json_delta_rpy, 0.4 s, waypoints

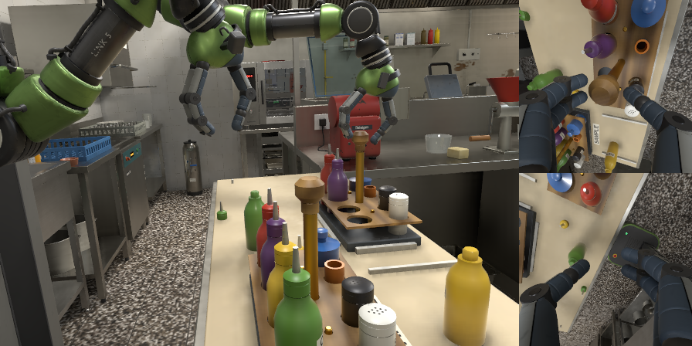R 415 -222 1184, 0 0 -100, -88 -47 0, 38, tips 0 -28 145, 12 27 147, -12 26 146. L 720 -37 1124, -28 2 -96, 96 -9 -28, 43, tips 0 31 145, 12 -29 147, -12 -29 147. Base. Camera 415 -814 1238, 9 97 -23, 99 -11 -5

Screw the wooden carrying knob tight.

{"right": {"position": {"x": 0.4, "y": 0.0, "z": -0.2}, "thumb": {"thumb_x": 0.0, "thumb_y": 0.1, "thumb_z": 0.0}, "index": {"index_x": 0.0, "index_y": -0.1, "index_z": 0.0}, "middle": {"middle_x": 0.0, "middle_y": 0.3, "middle_z": 0.8}}, "left": {"position": {"x": -1.6, "y": 2.6, "z": -0.4}, "rotation": {"roll": -0.7, "pitch": 0.7, "yaw": 57.0}, "thumb": {"thumb_x": 0.0, "thumb_y": -0.7, "thumb_z": 0.0}, "index": {"index_x": 0.0, "index_y": -0.2, "index_z": -0.1}, "middle": {"middle_x": 0.0, "middle_y": -0.1, "middle_z": -0.1}}, "base": {"forward": 0.1, "left": 0.0, "turn_left": 0.0}}
